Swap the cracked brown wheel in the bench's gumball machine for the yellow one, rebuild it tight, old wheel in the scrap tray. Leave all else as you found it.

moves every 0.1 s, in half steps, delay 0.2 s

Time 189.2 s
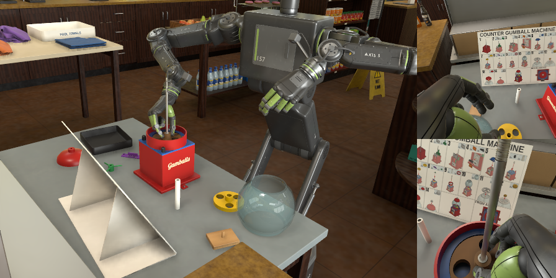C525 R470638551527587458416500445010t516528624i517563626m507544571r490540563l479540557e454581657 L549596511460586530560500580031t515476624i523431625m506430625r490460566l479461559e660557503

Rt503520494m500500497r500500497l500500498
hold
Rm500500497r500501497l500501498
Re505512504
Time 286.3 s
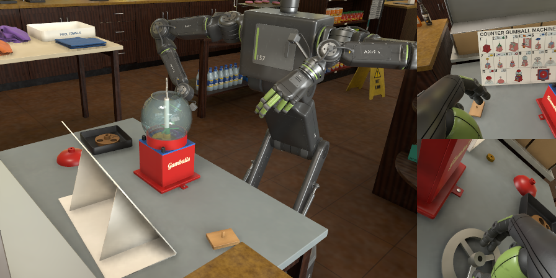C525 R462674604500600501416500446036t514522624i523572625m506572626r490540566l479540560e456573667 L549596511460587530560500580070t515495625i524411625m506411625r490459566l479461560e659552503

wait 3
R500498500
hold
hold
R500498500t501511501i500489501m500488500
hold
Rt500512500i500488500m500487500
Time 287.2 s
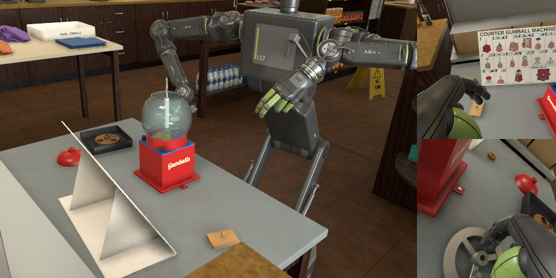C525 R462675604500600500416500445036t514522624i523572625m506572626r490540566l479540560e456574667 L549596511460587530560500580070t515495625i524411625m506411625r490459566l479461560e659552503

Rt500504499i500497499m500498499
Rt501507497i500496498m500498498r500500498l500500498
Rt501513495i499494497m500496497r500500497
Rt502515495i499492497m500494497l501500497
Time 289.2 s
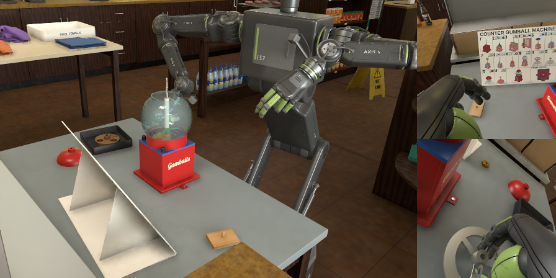C525 R462664603500600501416501447013t515533624i524562625m507559624r490542556l478542551e458569672 L549596511460587530560500580070t515495625i524411625m506410625r490459566l479461560e659552503

R479384468500514500500i498490497
R479384468500514500500
R479384468500512500500
R480386467500512500500
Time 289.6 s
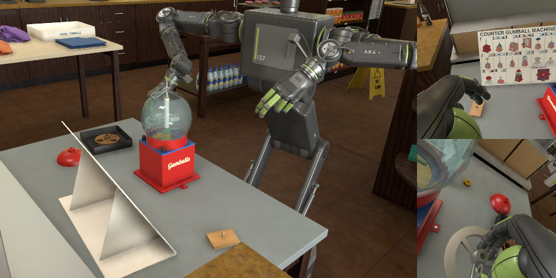C525 R457639597500600500411500455011t515534624i524563625m506557624r490543556l478542551e461563678 L549596511460587530560500580070t515495625i524411625m506411625r490459566l479461560e659552503

R482386469500514500500
R483384468500514500500
R494386465500514500500e472480449 Le501500502
R510388460500514500500e466470428
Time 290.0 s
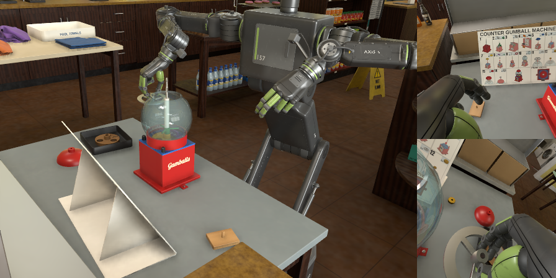C525 R453614590500600500407500464011t515534624i524563626m506557624r490543556l478542551e460561676 L549596511460587530560500580070t515495625i524411625m506411625r490459566l479461560e659552503

R528392454500514500500e464460409
R547400450502514499500i498488496
R558412441500514500500e475438384
R559426428500514500500e493412378
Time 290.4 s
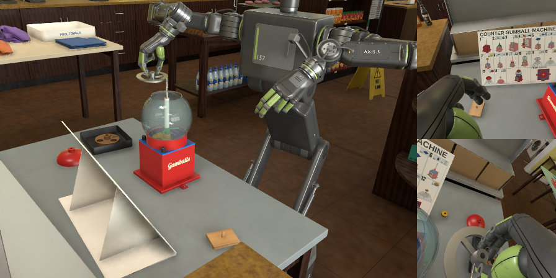C525 R455593583500600500404500473011t516534624i524563626m506557624r490543556l478542551e453555662 L549596511460587530560500580070t515495625i524411625m506411625r490459566l479461560e659552503

R550446413500514500500e511398382
R535470399500514500500e528400387
R521498412500512500500e533422410
R511522442e524456442
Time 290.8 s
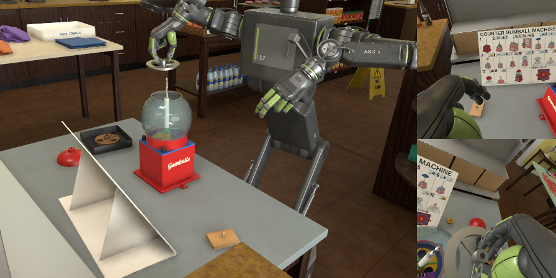C525 R468576564500600500401500484011t515534624i524563626m506557624r490543556l478542551e451537636 L549597511460587530560500580070t515495625i524411625m506411625r490459566l479461560e659552503

R504526475498502501500e513482470
R499512496
hold
R501498504499500498500
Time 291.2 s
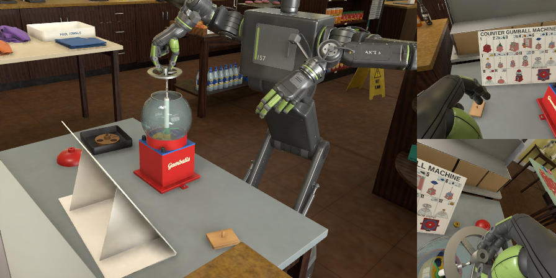C525 R471580553499600501401500489011t515534624i524563626m506557624r490543556l478542551e456526622 L549597510460587530560500580070t515495625i524411625m506411625r490459566l479461560e659552503

R501498502
Rm501498499
R504500499498504501500
R510500500494510502500
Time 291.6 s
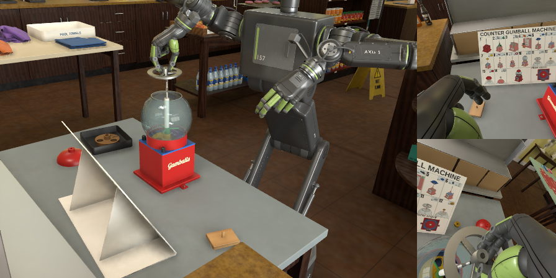C525 R471580553500600500401500489011t515534624i524563626m506557624r490543556l478542551e456526622 L549596511460587530560500580070t515495625i524411625m506411625r490459566l479461560e659552503

R513502500492512503500
R508504501
R502504503i497487495
R500504503
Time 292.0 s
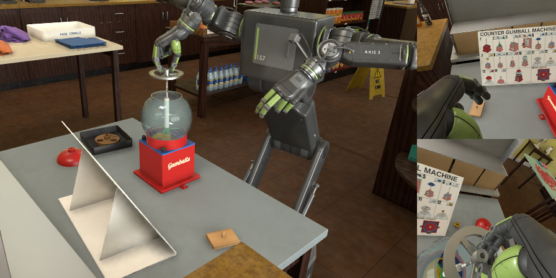C525 R472581552499600497400499494011t516534624i525563626m506557624r490543556l478542551e457526620 L549597511460587530560500580070t515495625i524411625m506411625r490459566l479461560e659552503

R500506503
R501506504
R501506504
R500510503
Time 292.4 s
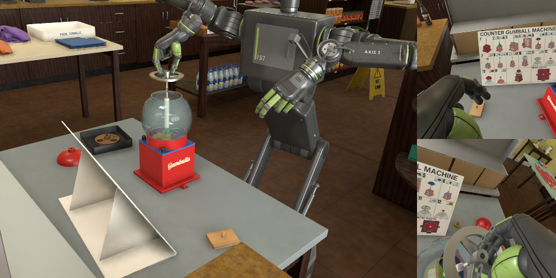C525 R473583552498600496400498495011t516534624i524562625m506557624r490543556l478542551e456526620 L549597511460587530560500580070t515495625i524411625m506411625r490459566l479461560e659552503

R501508502
hold
hold
R500498503
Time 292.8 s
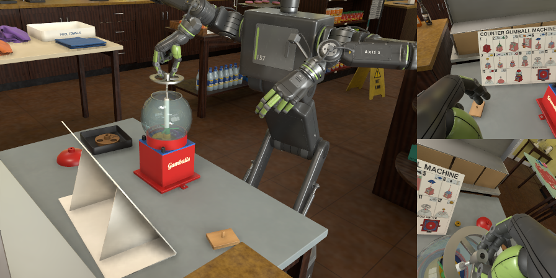C525 R473585552498600496400498495011t516534624i524562625m506557624r490543556l478542551e456527619 L549597511460587530560500580070t515495625i524411625m506410625r490459566l479461560e659552503

hold
R500506503502500499500
R500522503503500498500
R500530503503500498500
R500524503
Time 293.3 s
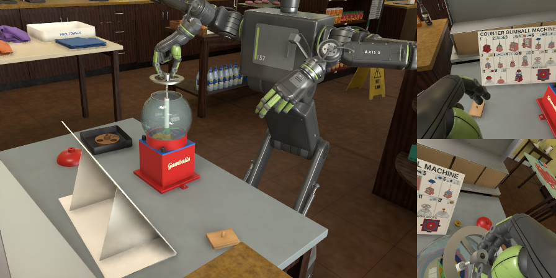C525 R472585552499600497400499495011t516534624i524562625m506557624r490543556l478542551e456528619 L549597511460587530560500580070t515495625i524411625m506411625r490459566l479461560e659552503

R500518503
R501518504
R502516503
R501508502
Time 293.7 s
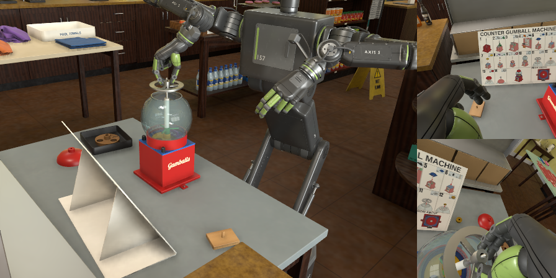C525 R472591552500600498400500495011t515534624i524562625m506557624r490543556l478542551e455530618 L549597511460587530560500580070t515495625i524411625m506411625r490459566l479461560e659552503

hold
Rm500499500
hold
hold
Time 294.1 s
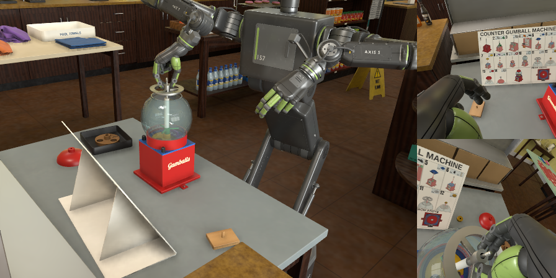C525 R472594552500600498400500495011t516534624i524562625m506557624r490543556l478542551e455532617 L549597511460587530560500580070t515495625i524411625m506411625r490459566l479461560e659552503

hold
R501498504
Re503492500
hold
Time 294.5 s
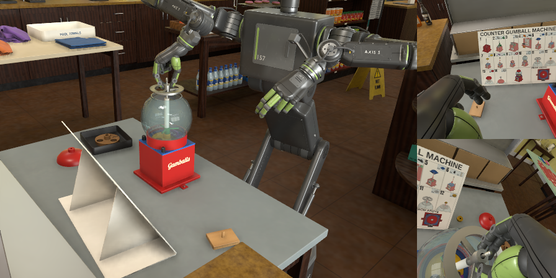C525 R472594552500600498400500495011t515534624i524562625m506557624r490543556l478542551e455532617 L549597511460587530560500580070t515495625i524411625m506411625r490459566l479461560e659552503

R500496503
hold
hold
R501500502501500502500
R500502500504500502500
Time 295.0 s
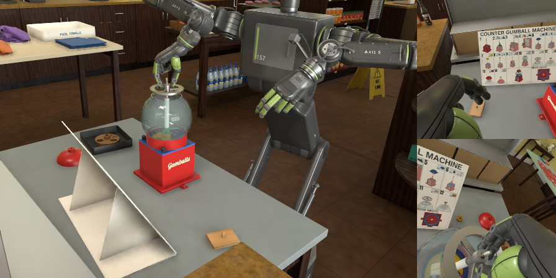C525 R472594553500600498400500495011t515534624i524562625m506557624r490543556l478542551e455531617 L549597511460587530560500580070t515495625i524411625m506410625r490459566l479461560e659552503

R500502500
R504502502
R504502505
hold
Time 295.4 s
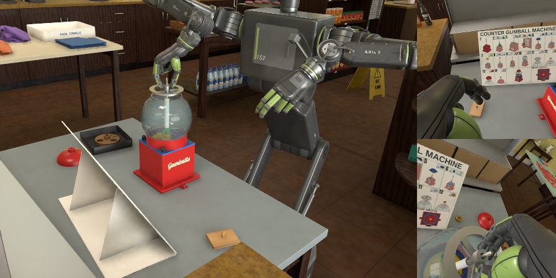C525 R472594552499600500400499495011t515534624i524562625m506557624r490543556l478542551e455531616 L549597511460587530560500580070t515495625i524411625m506411625r490459566l479461560e659552503

R499500506
R498502504
R500506503
R500508503
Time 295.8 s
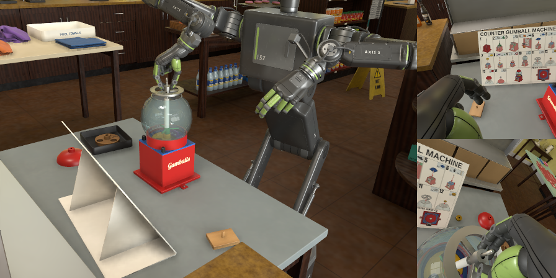C525 R472595552499600500400499495011t515534624i524563625m506557624r490543556l478542551e455531616 L549597511460587530560500580070t515495625i524411625m506411625r490459566l479461560e659552503

R500506503
hold
hold
hold
